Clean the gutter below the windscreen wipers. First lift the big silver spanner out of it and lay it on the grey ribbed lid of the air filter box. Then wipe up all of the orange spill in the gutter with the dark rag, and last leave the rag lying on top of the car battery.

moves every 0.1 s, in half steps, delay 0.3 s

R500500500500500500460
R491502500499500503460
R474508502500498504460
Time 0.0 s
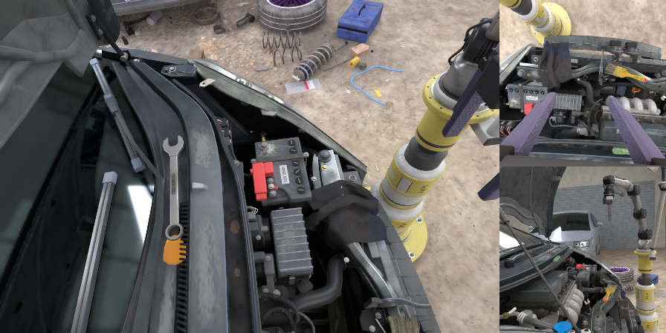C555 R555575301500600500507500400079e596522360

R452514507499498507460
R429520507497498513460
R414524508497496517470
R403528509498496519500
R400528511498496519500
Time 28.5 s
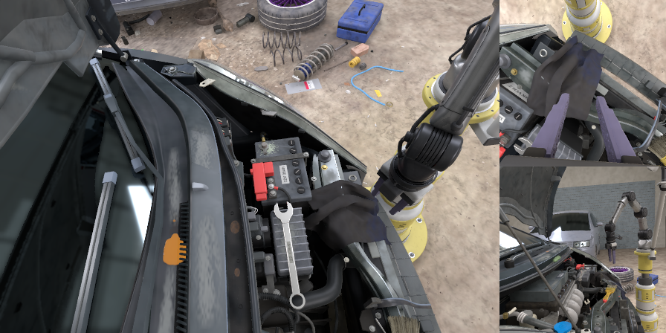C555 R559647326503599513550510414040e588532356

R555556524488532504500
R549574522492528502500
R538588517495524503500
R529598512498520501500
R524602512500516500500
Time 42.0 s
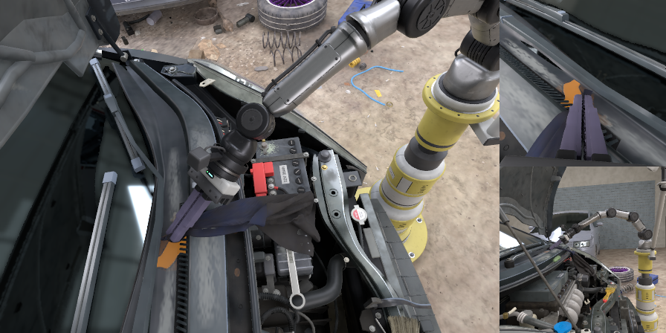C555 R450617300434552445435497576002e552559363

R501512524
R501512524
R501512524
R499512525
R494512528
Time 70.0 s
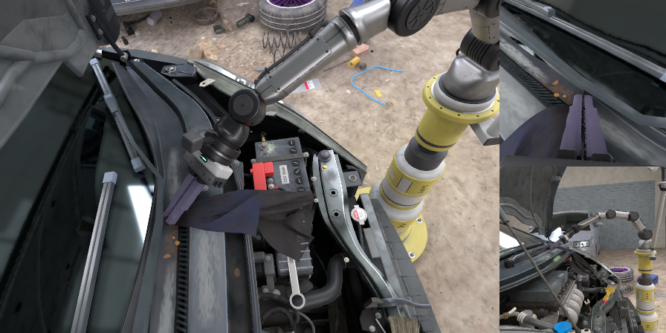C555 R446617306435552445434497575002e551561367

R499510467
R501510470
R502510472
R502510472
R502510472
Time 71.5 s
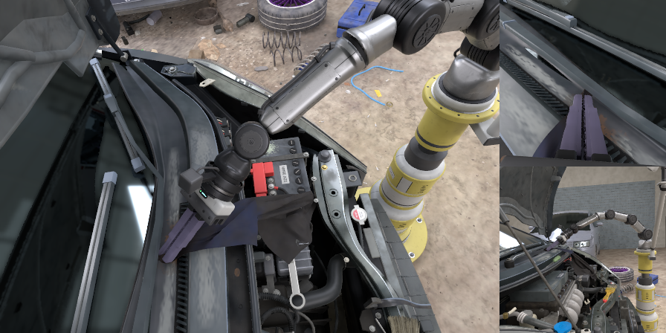C555 R449617290434552445435497576002e551561357

R503510519
R500512522
R500510522
R500510522
R500512522
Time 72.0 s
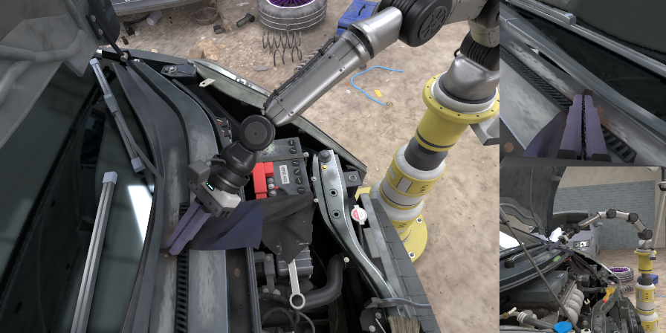C555 R450617295434552445435497576002e552560360

R498512523
R496512522
R490510516
R484510508
R479510499
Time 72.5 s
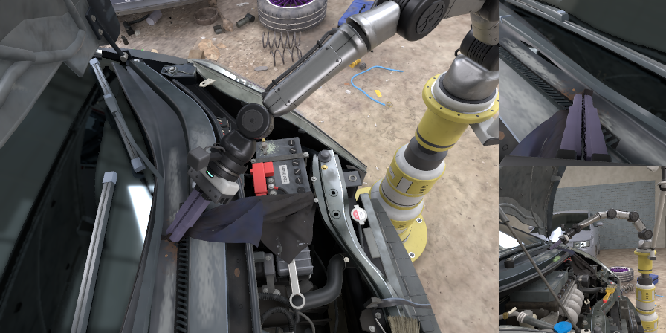C555 R449617300435552445435497576002e553560364

R481510494
R486510487
R494510480
R499510476
R500510473
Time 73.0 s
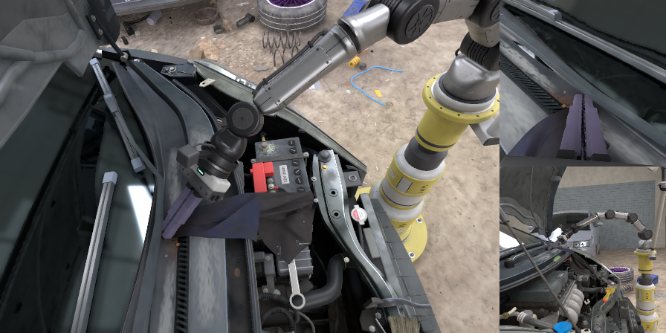C555 R445617300435552445434497575002e549562363

R502510472
R502510472
R501510470
R502510470
R507510474
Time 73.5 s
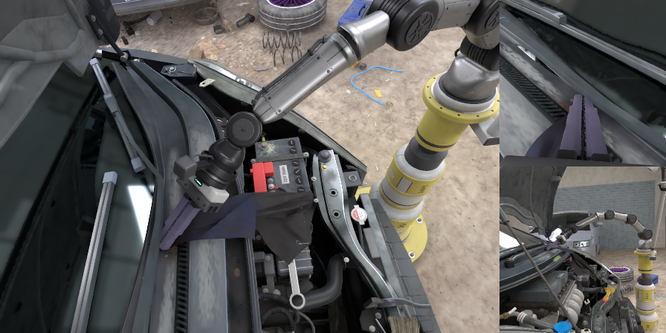C555 R446617294435553445435497576002e549563360

R511510478
R517510485
R521510492
R518510500
R515510508
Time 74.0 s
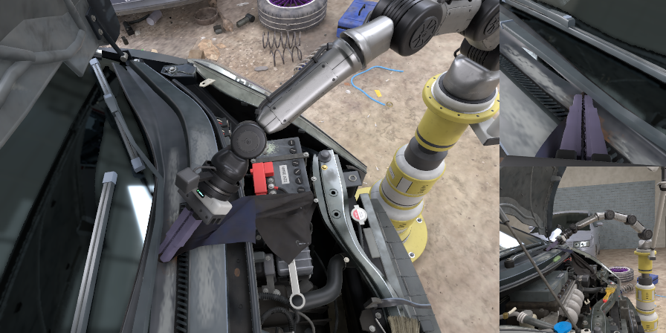C555 R448617290435552445435497576002e550562357

R510510515
R503512519
R499512521
R500510522
R501510524
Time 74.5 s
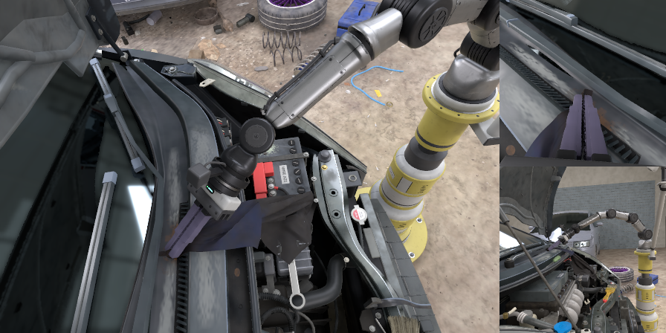C555 R450617292434552445435497576002e552561359

R500510522
R500512522
R499512525
R496512527e501510515
R492510529
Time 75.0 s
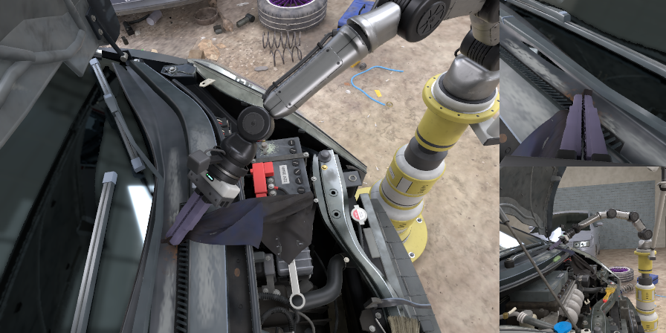C555 R450617298434552445435497576002e553560363

R488510533
R487510531
R492510520
hold
hold
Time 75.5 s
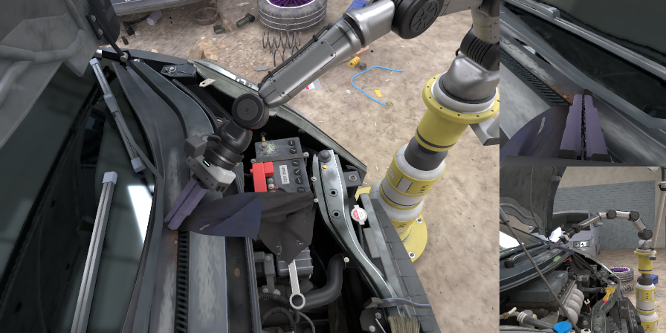C555 R447617306435552445434497575002e552562367

hold
hold
hold
hold
hold
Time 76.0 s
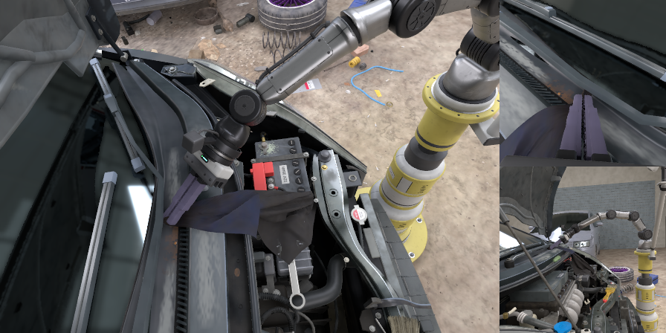C555 R447617307435552445434497575002e552562367

R497510490
R494510476
R495510469
R497510468
R500510469
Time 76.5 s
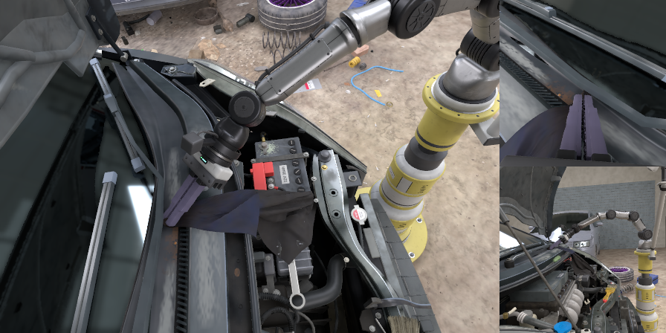C555 R446617305435552445434497575002e551562366

R502510468
R503510467
R503510467
R503510467
R503510467
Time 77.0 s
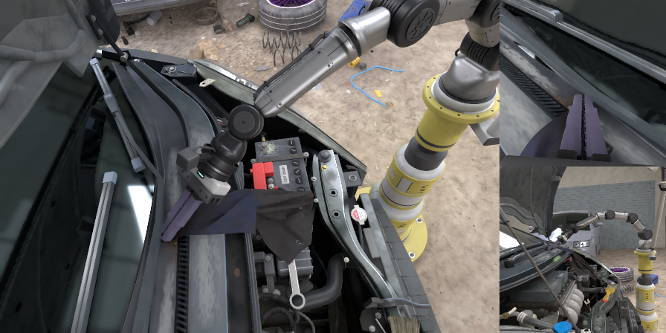C555 R446617297435552445435497576002e550563362

R503510467
R504510469
R511510477
R517510485
R516510496
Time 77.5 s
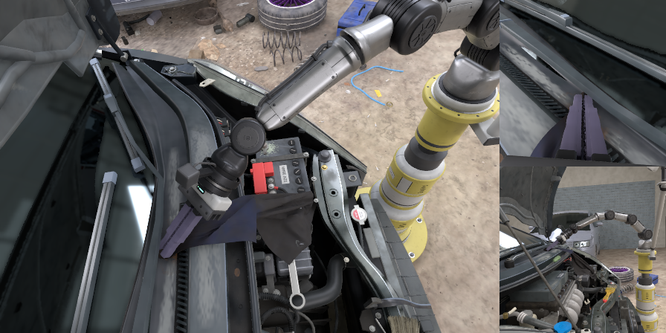C555 R447617290435553446435497576002e549563358

R513510504
R507510510
R503510514
R502510517
R500510518
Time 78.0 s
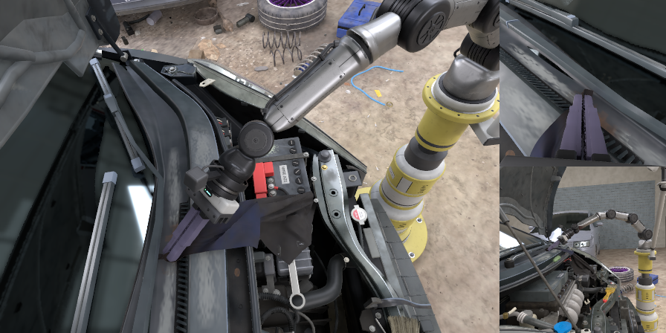C555 R450617291435552445435497576002e552561358

R500510518
R498510519
R498510519
R500510518
R498510519
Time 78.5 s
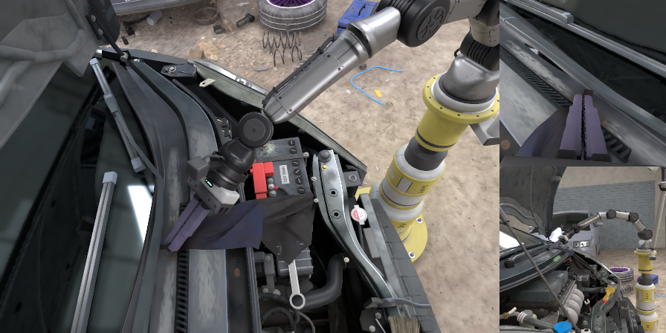C555 R450617295435552445434497575002e552561361

R495510516
R490510507
R488510495
R493510486
R500510478
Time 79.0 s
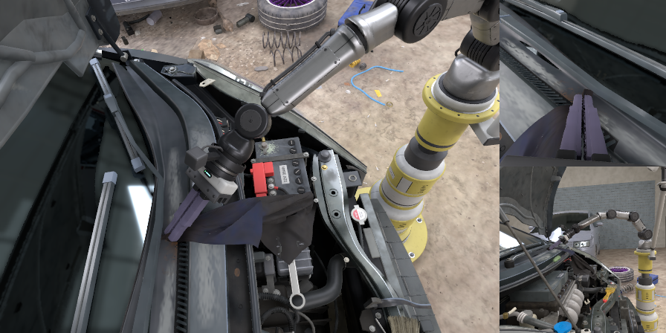C555 R448617299435552445434497575002e552561363

R501510475
R502510472
R502510472
R504510473
R509510482
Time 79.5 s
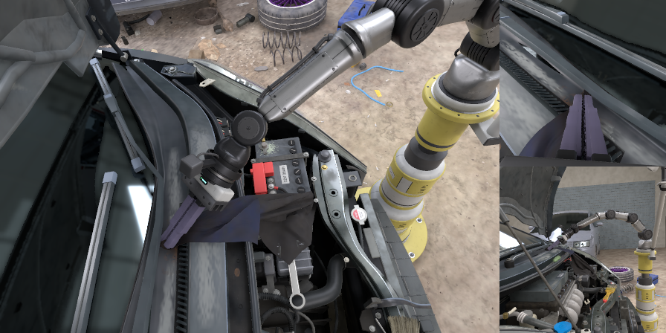C555 R448617295435552445435497576002e551562360

R512510492
R509510504
R504510516
R501510524
R500510527
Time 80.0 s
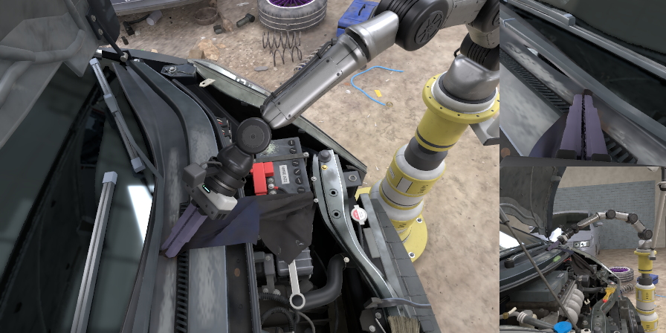C555 R449617293435552445434497575002e552561359

R498510528
R498510528
R498510528
R498510528
R498510528
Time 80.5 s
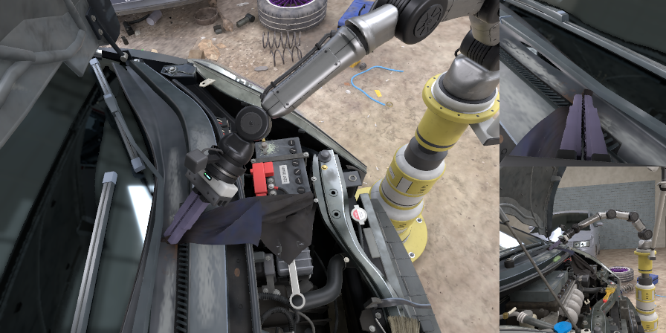C555 R449617299435552445434497575002e552561363

R499510530
R499510530
R498510528
R498510528
R499510525
